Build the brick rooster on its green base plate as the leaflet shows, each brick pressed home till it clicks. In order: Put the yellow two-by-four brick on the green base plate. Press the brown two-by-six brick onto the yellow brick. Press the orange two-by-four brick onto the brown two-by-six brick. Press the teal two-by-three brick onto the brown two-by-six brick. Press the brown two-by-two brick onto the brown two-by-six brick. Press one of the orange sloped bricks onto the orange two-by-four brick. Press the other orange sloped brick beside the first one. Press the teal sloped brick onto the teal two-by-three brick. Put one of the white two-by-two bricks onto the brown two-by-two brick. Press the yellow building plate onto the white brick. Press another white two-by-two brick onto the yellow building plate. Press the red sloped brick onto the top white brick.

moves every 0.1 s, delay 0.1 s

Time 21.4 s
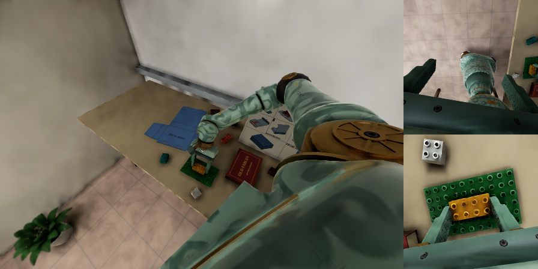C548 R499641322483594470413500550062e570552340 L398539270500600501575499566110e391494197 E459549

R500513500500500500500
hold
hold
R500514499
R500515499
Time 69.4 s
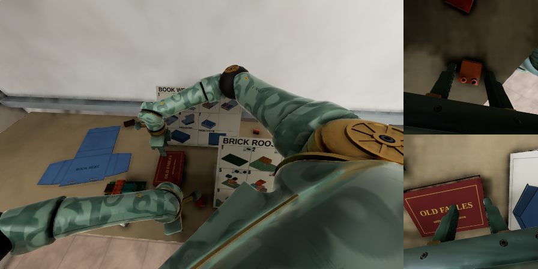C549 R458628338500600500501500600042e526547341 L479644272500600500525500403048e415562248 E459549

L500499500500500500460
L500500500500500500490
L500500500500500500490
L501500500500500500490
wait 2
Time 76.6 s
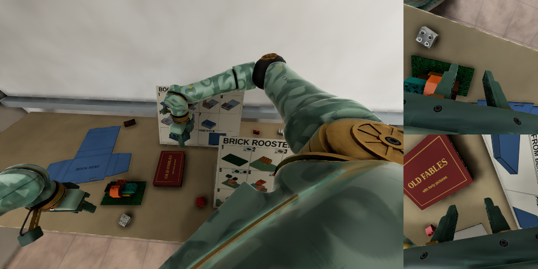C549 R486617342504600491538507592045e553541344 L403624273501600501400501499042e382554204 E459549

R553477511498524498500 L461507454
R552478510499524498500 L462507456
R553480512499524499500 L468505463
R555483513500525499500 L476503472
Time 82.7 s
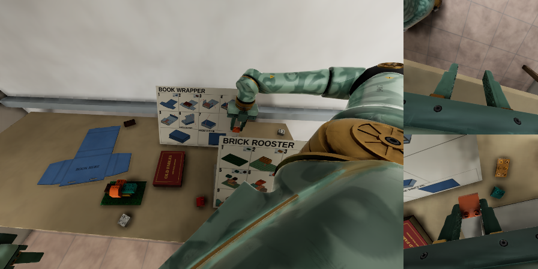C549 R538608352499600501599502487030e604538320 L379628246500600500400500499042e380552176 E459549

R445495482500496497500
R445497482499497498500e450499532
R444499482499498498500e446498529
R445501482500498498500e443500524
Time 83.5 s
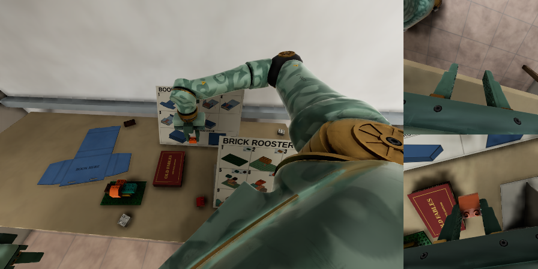C549 R489609336508600500599493493030e559540344 L379628246500600500400500499042e380552176 E459549

R447513480500505499500
R447515480500505500500
R447514479501505500500
R448512477501504500500
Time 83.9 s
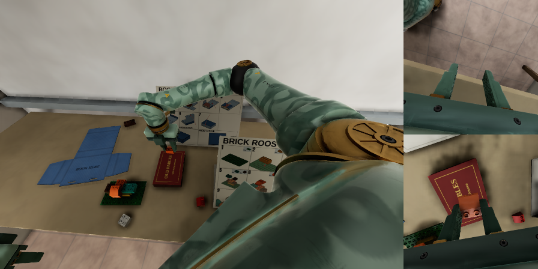C549 R466615327510599499598490485030e533545343 L379628246500600500400500499042e380552176 E459549

R448509475
R448506473500499502500
R449501471501497504500
R450498469501494505500
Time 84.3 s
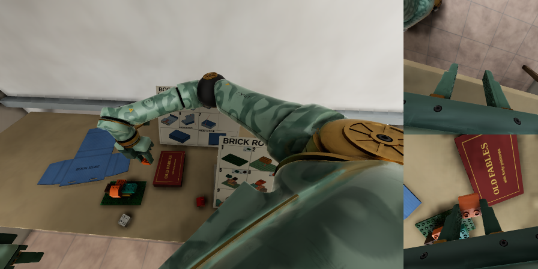C549 R443618316510600499598490484030e509549333 L379628246500600500400500499042e380552176 E459549

R452493468501491506500
R456491468501490506500
R469500476500492505500
R482510487500494504500
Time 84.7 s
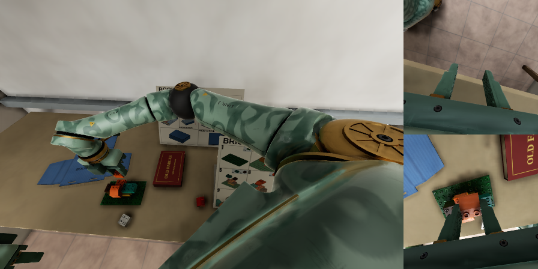C549 R423616302503600501600497496030e492549320 L379628246500600500400500499042e380552176 E459549

R493510496
hold
hold
hold
hold
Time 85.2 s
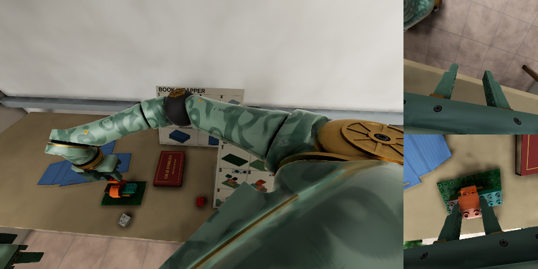C549 R420619300500600501600500500030e489551316 L379628246500600500400500499042e380552176 E459549

hold
R501500501
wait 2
R501499500
hold
R500500500
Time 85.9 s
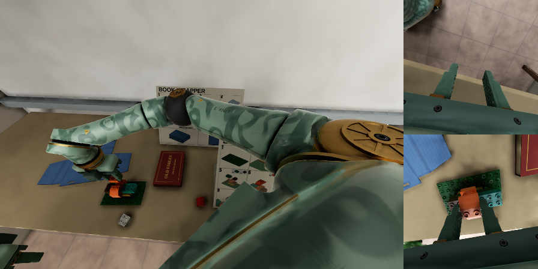C549 R420619300500600501600500500030e489551317 L379628246500600500400500499042e380552176 E459549

R499506500
R498511500500501500500
R499514500
R500513500
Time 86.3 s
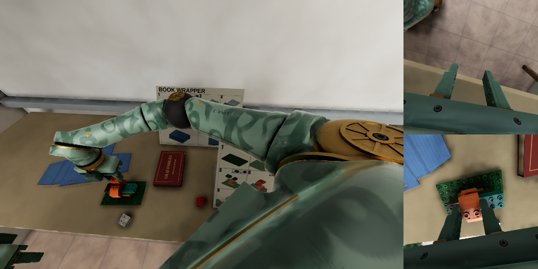C549 R420622300501600501600499499030e489553316 L379628246500600500400500499042e380552176 E459549

R500508499
hold
hold
hold
hold
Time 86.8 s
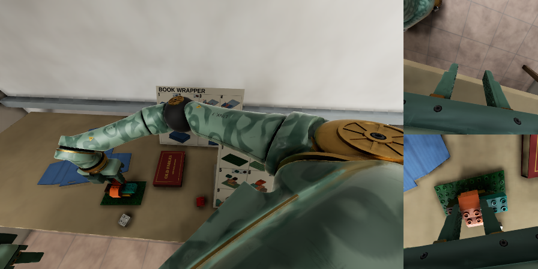C549 R420626300500600501600500499030e489555315 L379628246500600500400500499042e380552176 E459549

R500502498
R500504495
R501504496
R501502499
R500501500
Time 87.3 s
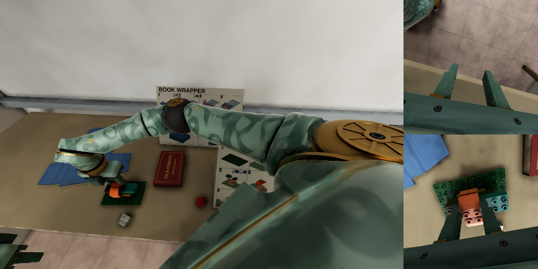C549 R420627299500600501600500499030e488556314 L379628246500600500400500499042e380552176 E459549

R499501500
R500501499
hold
R502501499
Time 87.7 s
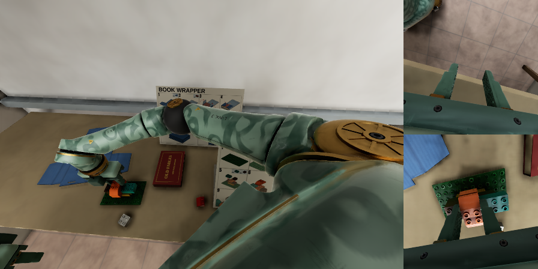C549 R419627299500600501600500499030e488556314 L379628246500600500400500499042e380552176 E459549

R502501500499500500500
R502501501
R501501501
R500504500
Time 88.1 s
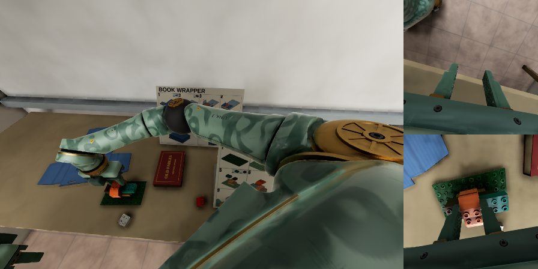C549 R420627299500600501600500499030e489556314 L379628246500600500400500499042e380552176 E459549

R500508500
R500510500
R500511500
hold
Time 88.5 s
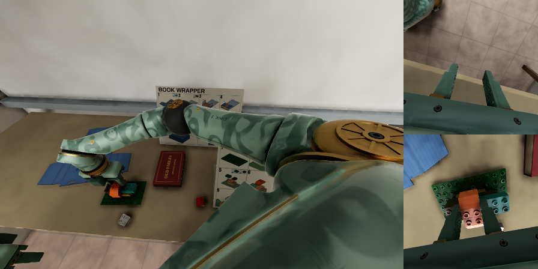C548 R419628299500600501600500499030e488557314 L379628246500600500400500499042e380552176 E459549

hold
hold
R501506500
R501501500
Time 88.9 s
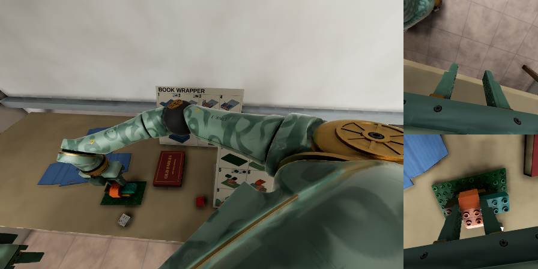C548 R419628299500600500600500499030e488557313 L379628246500600500400500499042e380552176 E459549

R500500500
R500500500500500500512
R501499499
hold
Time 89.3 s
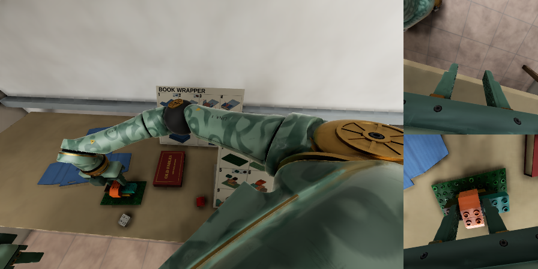C549 R420628299500600500600500499042e488557314 L379628246500600500400500499042e380552176 E459549

hold
R501498500
R504488502500498500500
R510478506500495501500
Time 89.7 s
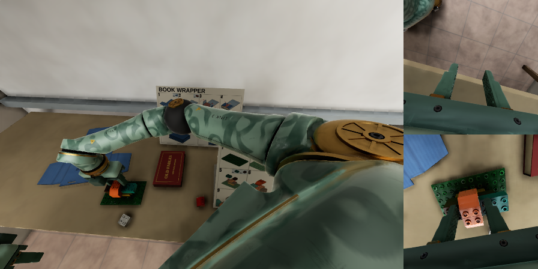C549 R420627299500600500600500499042e489557314 L379628246500600500400500499042e380552176 E459549

R526484516500486502500
R543496525500477502500
R552502529499472502500
R554503528499471502503
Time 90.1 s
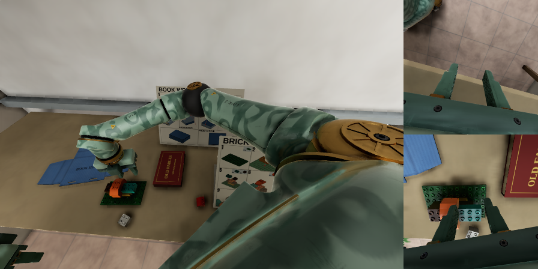C549 R433622307497600501597503524042e499552326 L379628246500600500400500499042e380552176 E459549

R554503527499471502500
R555502526499472502500
R556501524498472502500
R557501522498471502503
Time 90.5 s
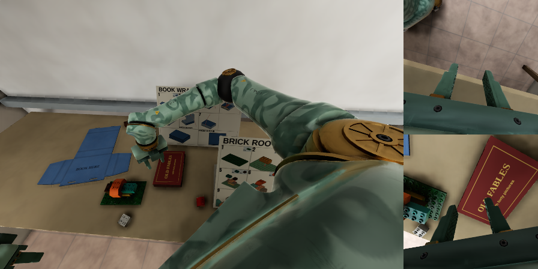C549 R457623319494600497578507562045e524549340 L379628246500600500400500499042e380552176 E459549

R557501521499471502500
R557501519499472502500
R556503519500472502500
R555505519500472503500
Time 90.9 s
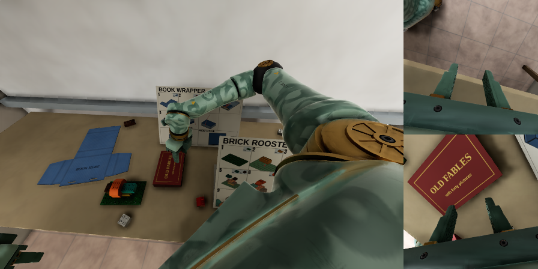C549 R481624327492599493544510589048e550545344 L379628246500600500400500499042e380552176 E459549

R554506519500472503500
R554508518500472503500
R554509516500471502500
R555508513501471501500
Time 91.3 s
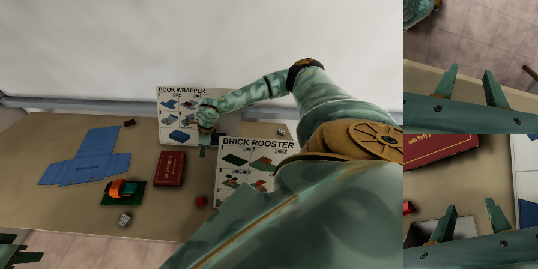C549 R505627336491599490503511599048e573543340 L379628246500600500400500499042e380552176 E459549

R555506508502472500500
R556504505503472499500
R557504503504471499500
R556503501505471499500
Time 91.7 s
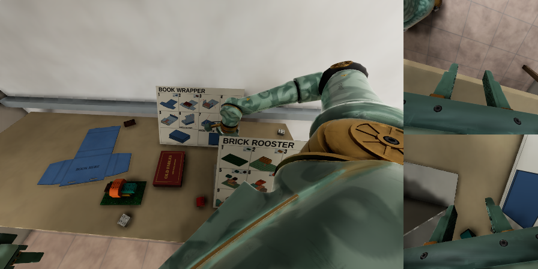C549 R529629339495599490461507592048e592541330 L379628246500600500400500499042e380552176 E459549

R556502499506472498500
R552503498507474498500e534498462
R538511498505481499500e521501473
R522517498503489500500e508500491
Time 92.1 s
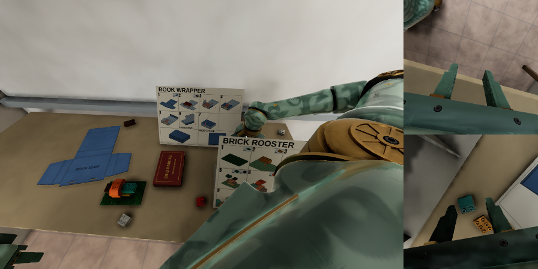C549 R553631338499600498429501570048e608540315 L379628246500600500400500499042e380552176 E459549

R509513500
R503505500
hold
hold
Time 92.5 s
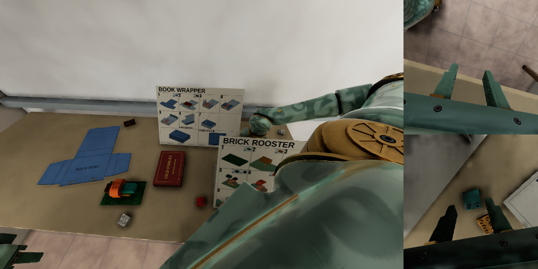C549 R557636338500600500424500565048e611540312 L379628246500600500400500499042e380552176 E459549

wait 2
R499499500
hold
R499500499
hold
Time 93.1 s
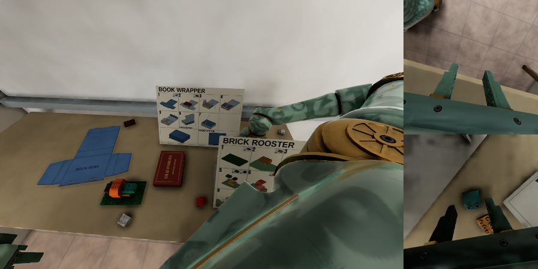C549 R556635338500600500424500565048e610540312 L379628246500600500400500499042e380552176 E459549

hold
R500508501
R500516502500499499500
R500518501
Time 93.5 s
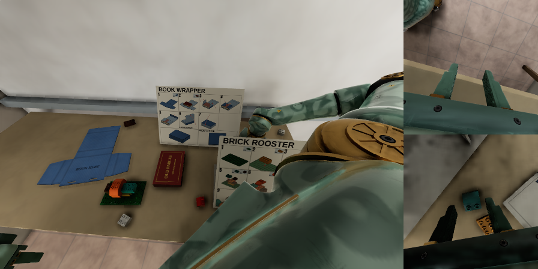C549 R556637338500600500424500565048e610540314 L379628246500600500400500499042e380552176 E459549

R500517500
R501510500
hold
hold
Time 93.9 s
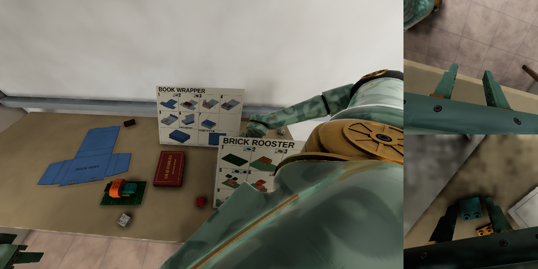C549 R556644339501600500424501565048e606541318 L379628246500600500400500499042e380552176 E459549

R500500500500500500460
R500500500500500500460
R500500499500500500460
R500499499500500500490
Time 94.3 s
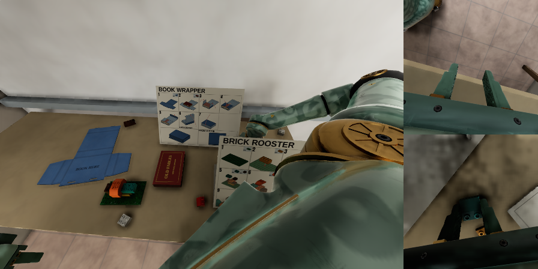C549 R556644339500600500424501565030e606541318 L379628246500600500400500499042e380552176 E459549

R500499500500500500490
R500500500500500500490
R500500500
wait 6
R501499499
hold
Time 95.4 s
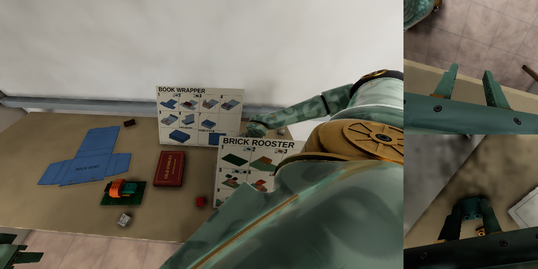C549 R556644339501600500424501565030e606541318 L379628246500600500400500499042e380552176 E459549

R501500500
hold
hold
R498486500
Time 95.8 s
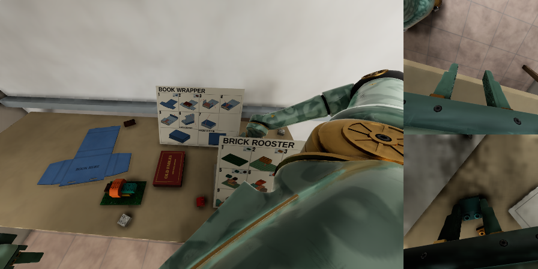C549 R556644339501600500424501565030e606541318 L379628246500600500400500499042e380552176 E459549

R492475500500502500500
R474477502499505501500
R454484504497508501500
R444488506497510500500
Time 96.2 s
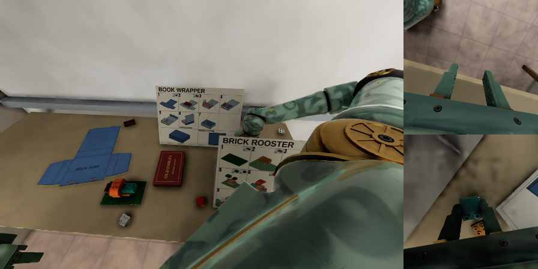C548 R548636340499600499427500569030e606540318 L379628246500600500400500499042e380552176 E459549

R442490504497510500500
R442490502497510501500
R442490501498510501500
R442490499498510500500
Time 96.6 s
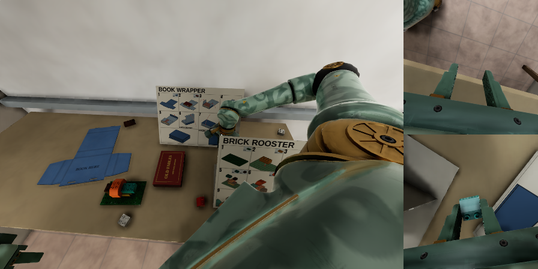C549 R523631341499600494439504579030e589542332 L379628246500600500400500499042e380552176 E459549

R442490497499510500500
R443489493499510500500
R444488490500510500500
R445487487500510500500
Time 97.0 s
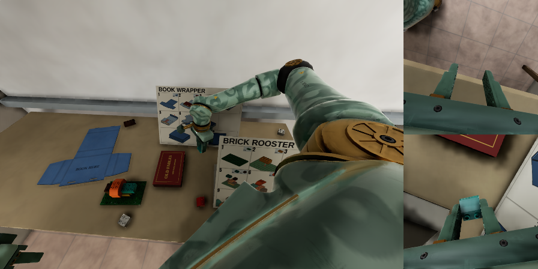C549 R498627339499600492452506587030e568544341 L379628246500600500400500499042e380552176 E459549

R445486484501509500500e449498506
R447485481501509500500
R449485477501510499500
R451487473501510499500
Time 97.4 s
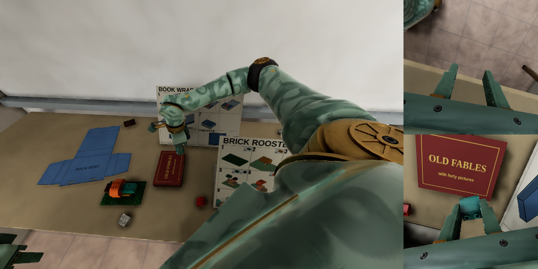C549 R474621332499600493465506594030e546544344 L379628246500600500400500499042e380552176 E459549

R452489469502510499500
R454493465502511500500
R457496463502511500500
R458499460503510500500
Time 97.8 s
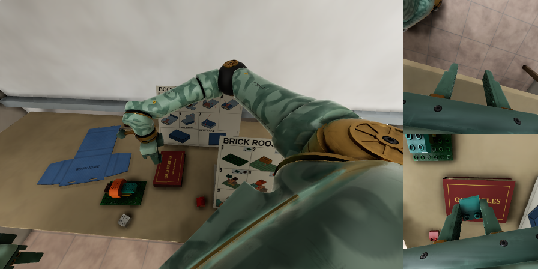C549 R453617318499600496481504598030e524544340 L379628246500600500400500499042e380552176 E459549

R459501459503510500500
R462504458503510500500
R466508460502510500500
R478517473501506500500
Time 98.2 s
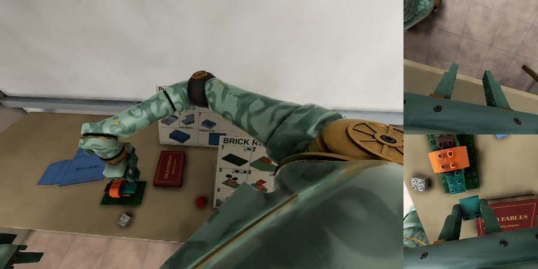C549 R436618300500600500497500600030e503546330 L379628246500600500400500499042e380552176 E459549

R491524488501502500500
R498517497
R500506500500500501500
hold
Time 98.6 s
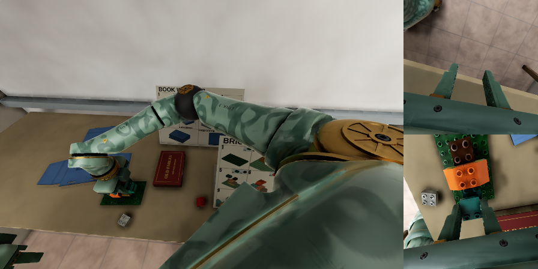C549 R431625294501600501500499600030e495552322 L379628246500600500400500499042e380552176 E459549

hold
R500501502
R500502504
R500502503
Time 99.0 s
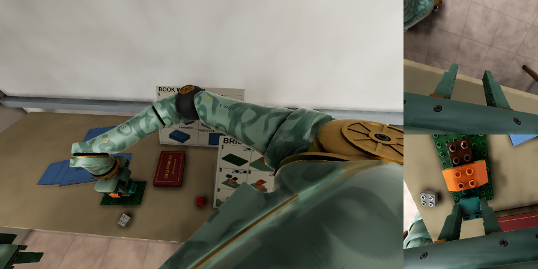C549 R431626295500600501501499600030e495552322 L379628246500600500400500499042e380552176 E459549

R500502501
hold
R500501500
R500500499
